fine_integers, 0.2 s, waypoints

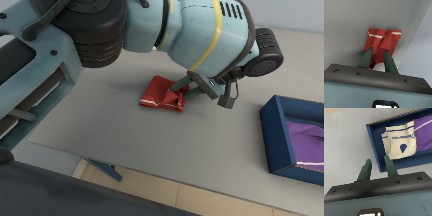R 446 -486 138, 1 1 -100, 0 100 1, 35. L 525 37 29, -2 69 -72, 1 72 69, 33. Base. Head 14 55. Camera 229 18 363, 56 14 -82, 24 -97 0
44608,-48636,13835,-29,31344,134,3536,52470,3738,2947,2,-28989,-11577,3263,0,0,0,2457,9614

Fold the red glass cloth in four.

44615,-48636,13830,-30,31344,135,3536,52469,3718,3127,-14,-28985,-11571,3609,2,-7,-3,2461,9613
